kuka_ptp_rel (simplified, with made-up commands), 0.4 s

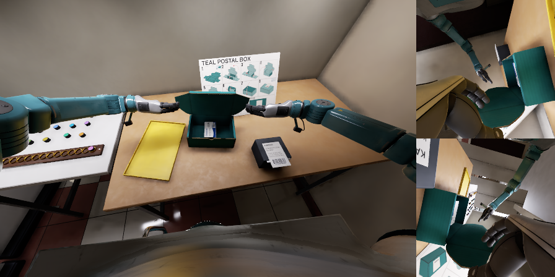R joints 51 61 -63 84 -18 42 18, 555 -250 1015, 81 41 -42, -32 91 27, 52, tips 15 13 125, 21 80 126, 4 80 125. L joints 90 29 -127 55 30 59 -5, 609 105 1014, 65 -63 -43, 58 77 -26, 52, tips 15 -13 124, 21 -80 125, 4 -80 125. Torso joints 370. Base. Head -6 54. Camera 121 -8 1417, 59 -6 -81, -10 -99 0

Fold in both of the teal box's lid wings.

R: PTP_REL {A1 3.47, A2 -7.56, A3 -1.42, A4 -9.96, A5 -2.44, A6 3.76, A7 0.34}
R: GRIP(52.1)
L: PTP_REL {A1 -3.99, A2 -6.67, A3 1.54, A4 -10.14, A5 0.74, A6 0.80, A7 1.86}
L: GRIP(52.5)
